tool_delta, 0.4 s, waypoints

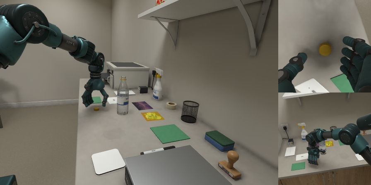R -227 322 808, 0 100 0, -99 0 17, 68, tips 0 -45 145, 35 41 146, 12 41 147, -12 41 147, -35 42 147. Camera 368, 2 29 96, 100 -6 0

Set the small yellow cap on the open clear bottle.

R501500511500500501480t500509500i500488500m500488500r500489500l500488500
